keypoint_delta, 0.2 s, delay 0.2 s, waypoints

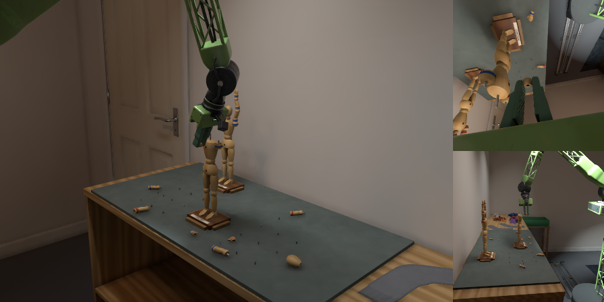R -85 361 1304, -32 91 26, -68 -3 -74, 15. Base. Camera 1487, 0 28 96, 100 -1 0

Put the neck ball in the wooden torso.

R524460546497499496516500521 B500501500
